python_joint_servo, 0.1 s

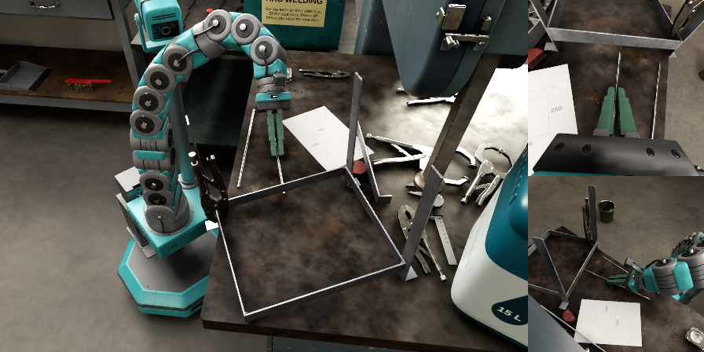R joints -49 1 -5 14 -40 36 -114, 440 172 978, 62 -39 -68, -53 -85 1, 5. Torso joints 198. Camera 963 -299 1637, -53 44 -73, 63 78 1
arm.servo_j([-0.860, 0.018, -0.080, 0.251, -0.694, 0.623, -1.993])
arm.gripper.move(0.005)
torso.move(0.198)

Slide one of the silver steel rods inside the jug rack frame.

arm.servo_j([-0.845, 0.019, -0.041, 0.256, -0.720, 0.576, -2.086])
arm.gripper.move(0.000)
